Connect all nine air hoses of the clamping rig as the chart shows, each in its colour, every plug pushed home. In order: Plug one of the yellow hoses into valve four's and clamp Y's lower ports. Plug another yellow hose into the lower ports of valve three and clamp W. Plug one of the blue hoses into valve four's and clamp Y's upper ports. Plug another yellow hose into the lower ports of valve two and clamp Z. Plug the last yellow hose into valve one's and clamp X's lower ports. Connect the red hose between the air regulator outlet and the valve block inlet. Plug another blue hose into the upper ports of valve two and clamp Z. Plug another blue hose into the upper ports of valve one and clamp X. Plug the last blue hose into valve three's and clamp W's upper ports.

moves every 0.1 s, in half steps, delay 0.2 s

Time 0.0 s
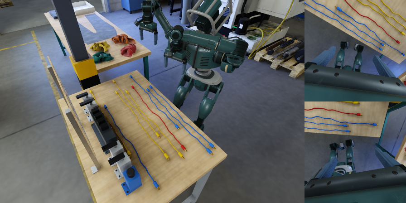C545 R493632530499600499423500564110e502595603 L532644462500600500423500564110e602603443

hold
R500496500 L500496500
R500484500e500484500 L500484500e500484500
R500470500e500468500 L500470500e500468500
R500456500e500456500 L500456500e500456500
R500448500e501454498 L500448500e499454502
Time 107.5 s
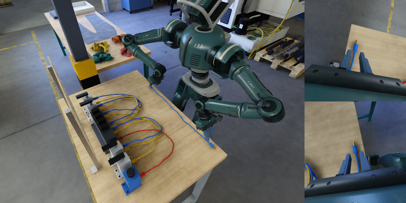C545 R495707506473587542584500555024e459632531 L578707384528587458416500445025e615628365

R490532515 L510532485
R492524512 L508524488
R496516507 L505516492
R498506503 Le508506503
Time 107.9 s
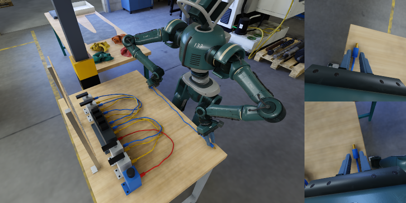C545 R493715510473587542584500554024e460634533 L580714381528587458416500445025e617629365

hold
R500500500
hold
R500500500500500500475 L500500500500500500475
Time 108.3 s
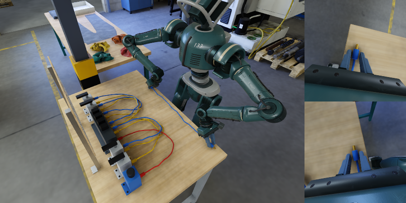C545 R493716510473587542584500555024e460635535 L581716380527587458416500445025e618630366

hold
hold
hold
hold
hold
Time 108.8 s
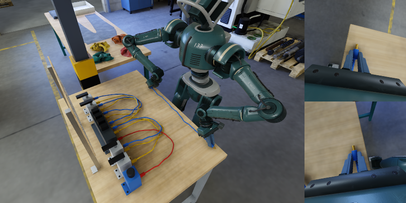C545 R493716510473587542584500555013e460635534 L581716380527587458416500445014e618630366

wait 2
R499486497500496500500 L497486501500504500500
R499468494499490502500 L493470500499508502500
R494448487498482503500 L478448493498516503500
R489436476498474503500 L459436482498526503500
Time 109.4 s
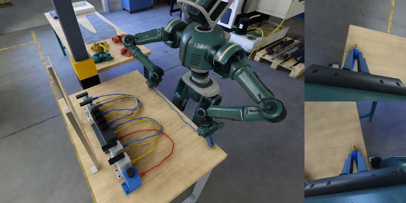C545 R492714510472587541583500556013e460634534 L581714380527587458415500447014e618630366

R475436457498468503500 L441438478498532503500
R463448444498466503500 L429450480498536503500
R451460432496464502500 L425458487498536503500
R449464428496462502500 L425464491499538504500
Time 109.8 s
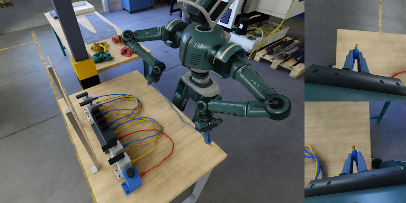C545 R489701504462586533570503571013e459626533 L571702377515587453407497464014e621626366

R449466425493462503500 L423464490499538504500
R449466425493462503500 L421464486498538506500
R449466425494462501500 L417466484498538506500
R450468427494462501500e505460496 L414468482501538506500e474480492
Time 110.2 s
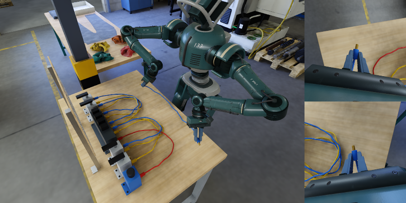C545 R477693487453586517545507589013e459616530 L553693374497586450400493494014e615623365

R450472424493462503500e504468498 L412470481501536506500
R450478424493462503500 L413476483501536506500
R453490426494462501500 L413492486501538506500
R453502422493462500500 L410502484501538506500
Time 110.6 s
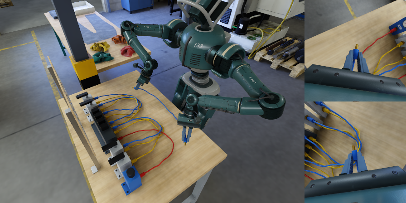C545 R467687471449586501519510598013e459609529 L535687370481586453403490521014e610620364

R455512420494464498500 L412512485502538504500
R455516420494464498500 L411518487502538504500
R456520421493462500500 L411520487503538507500
R457520424493462500500 L412518488504536505500e455502499
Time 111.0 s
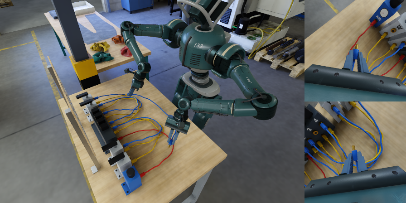C545 R458688456451586487496513599013e460610528 L518688367468586460411487544014e604620363

R456520421494462498500 L412518488504538505500e450502500
R456518421494462498500 L412520488504538505500e445504504
R456518425494464498500 L415522487504536505500e443504506
R457520431494468498500 L422520484503532502500e441508509
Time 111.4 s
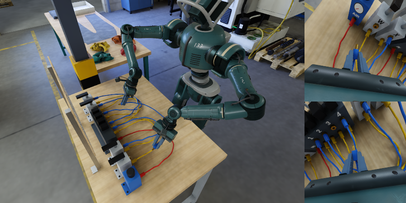C545 R448692440457585471469517594013e460613524 L499692364456585473427483566014e593620363

R456520443495474497500 L431520481502526501500
R458520455497480498500 L442520479502518501500
R467516471498488499500 L460516481502512501500
R478512483498494499500 L476510486502506501500
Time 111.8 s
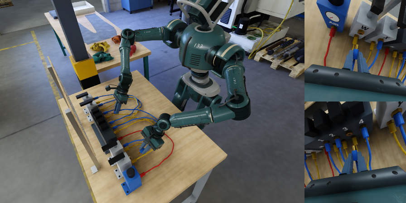C545 R439695426466585460450520584013e461618518 L483696360449585485443480579014e581622365

R491504492 L490504493
L498502499
hold
hold
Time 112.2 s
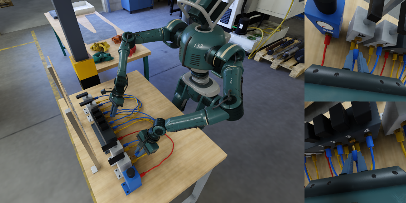C545 R435697423468585458447521582013e461621515 L478698358448585488446479582014e576625366

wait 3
L502500501500502500500
hold
hold
L500500500
R498500499 L498500499
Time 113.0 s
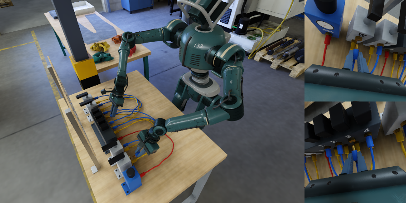C545 R435697423468585458447521582013e461621515 L479698358448585488447479582014e576625366

R492502495499498502500 L492500495499500502500
R485502490498498503500 L483500489
R480502487 L480502487
R478500486499500502500 L480500487
R479500484 L478500486
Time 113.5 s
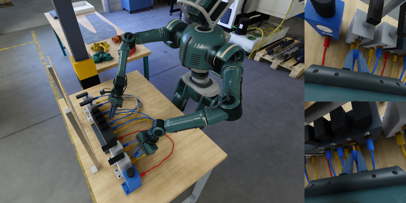C545 R432698421467584457446521581013e462622513 L476698356448584488447479582014e574625367

R473500482 L473502482
R472500481 L472502481
R470500480 L472502481
hold
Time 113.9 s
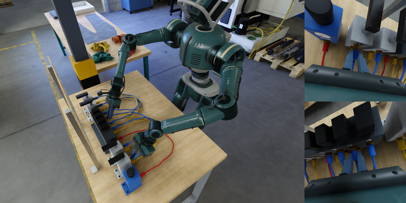C545 R430697420468585458446520582013e463624511 L474698355449585488447479582014e571626368

R480500487
R488500492e499492502 L488502492
R497500498e497484508 L498500499
R502500501 L502500501
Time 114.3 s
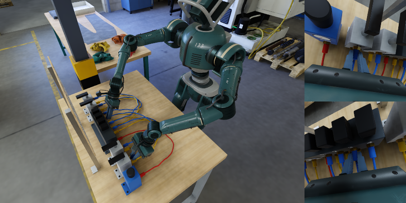C545 R429697419469585458446520582013e463625510 L473698354449585489447479582014e569627369

R503500502 L505500503
R503500502
hold
L505500503500500500500
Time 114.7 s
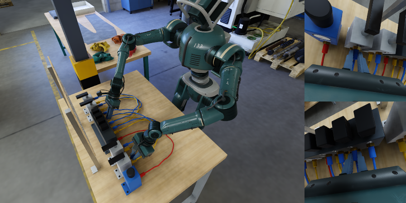C545 R429698419467584457446521581013e462623511 L473698354448584488447479582014e571626368

hold
L505500503
R505500503500500500511 L505500503500500500511
R503500502 L503500502
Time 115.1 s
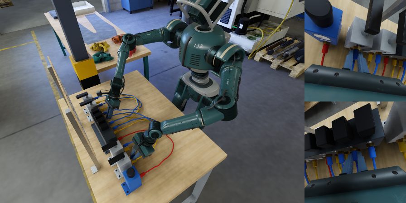C545 R429698419467584457446521581013e463622511 L473698354447584487447479582014e572626368

R502500501
R497500498 L498500499
R498500499 L498500499
R507488507 L508488503
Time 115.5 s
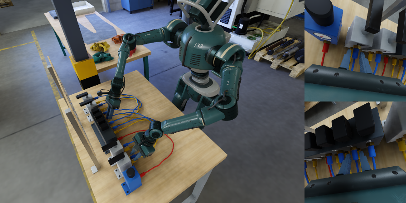C545 R430697419467584457446521581024e463623511 L473698354447584487447479582025e572626368

R517476518 L522474507
R531462530 L539462516
R545454541 L554456524
R552458556502500501500 L567460530498500499500
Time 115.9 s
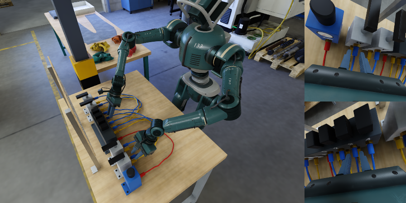C545 R433693423467584457446521581024e461618515 L477693356447584487447479582025e577623366

R548470570504500501500 L572470528497500498500e568474487
R529482586506500502500 L573482517496500495500e560478492
R510490598507500504500 L569488505494500494500
R497496606508500505500 L566494498493500493500
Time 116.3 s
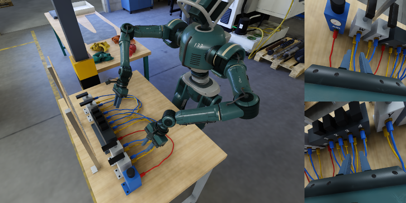C545 R442686436466584458445518582024e459610529 L492687361448584485446481582025e591618363

R492496607509500504500 L562494493492500495500
R491496609509500504500 L563496491492500495500
R490496606511500505500 L563496491492500495500
R489496608510500507500e523508596 L563494491490500493500
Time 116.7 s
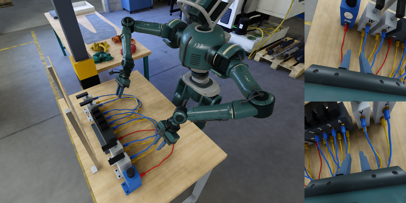C545 R441685456463585462445513583024e460609543 L504685361451585481446488583025e600617363

R490494606508500505500e530514604 L563494491490500493500
R491496602508500505500e535524600 L559494494493500493500
R490496592508500505500e538526587 L555496493494500494500
R493498569508500503500 L540498493495500497500
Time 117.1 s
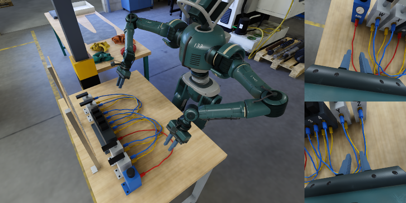C545 R439684479459585468444505583024e464610564 L517684359455586475446496584025e612617364

R496498543 L527500496497500498500
R498498521502500501500
L503500499
hold
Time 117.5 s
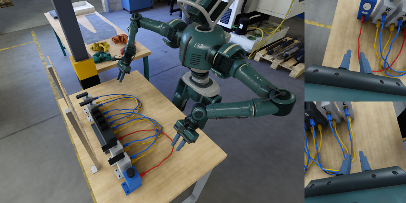C545 R438683492458586471444501583024e471614578 L525684358457586473446499584025e620618366

hold
hold
hold
L500500500498500499500
hold
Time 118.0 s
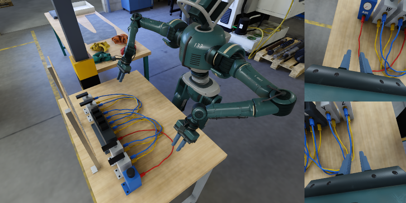C545 R438683492457586471444500583024e472614579 L525684358457586473446499584025e621618366

hold
hold
hold
hold
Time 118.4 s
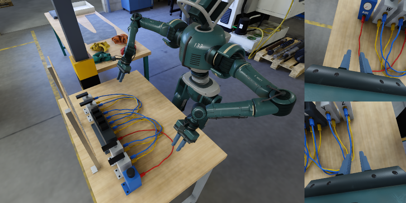C545 R438683492457586471444500583024e472614579 L525684358457586472446500584025e620618366

hold
hold
hold
hold
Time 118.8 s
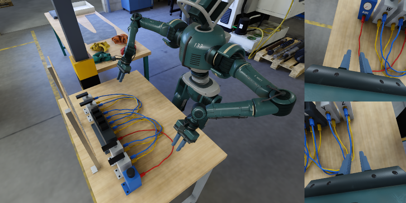C545 R438683492457586471444500583024e472614579 L525684358457586472446500584025e620618366

hold
hold
hold
hold
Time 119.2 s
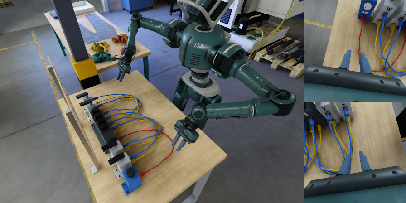C545 R438683492457586471444500583024e472614579 L525684358457586472446500584025e620618366

done
